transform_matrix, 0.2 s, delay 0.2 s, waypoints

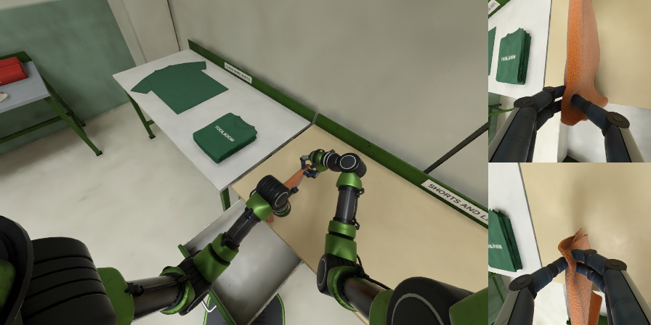R 631 -230 1013, 29 23 -93, -65 -66 -37, 4, tips 0 -10 142, 12 10 145, -12 13 145. L 475 -82 1012, 59 8 -80, -61 -61 -51, 4, tips 0 10 143, 12 -11 147, -12 -11 146. Base. Head 4 53. Camera 108 4 1727, 60 5 -80, 8 -100 0
right matrix: 0.702 -0.652 0.286 0.631 -0.711 -0.665 0.231 -0.230 0.040 -0.365 -0.930 1.013; gripper: 0.004; thumb: 0.000 -0.010 0.142; index: 0.012 0.010 0.145; middle: -0.012 0.013 0.145
left matrix: 0.532 -0.607 0.590 0.475 -0.786 -0.613 0.078 -0.082 0.314 -0.505 -0.804 1.012; gripper: 0.004; thumb: 0.000 0.010 0.143; index: 0.012 -0.011 0.147; middle: -0.012 -0.011 0.146
base: 0.000 0.000 0.000
head: 0.077 0.921

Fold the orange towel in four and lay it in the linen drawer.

right matrix: 0.707 -0.665 0.240 0.618 -0.707 -0.678 0.201 -0.203 0.029 -0.312 -0.950 1.013; gripper: 0.000; thumb: 0.000 0.009 0.133; index: 0.012 -0.007 0.137; middle: -0.012 -0.004 0.138
left matrix: 0.523 -0.599 0.606 0.463 -0.791 -0.606 0.084 -0.055 0.317 -0.523 -0.791 1.012; gripper: 0.000; thumb: 0.000 -0.012 0.132; index: 0.012 0.009 0.137; middle: -0.012 0.008 0.137
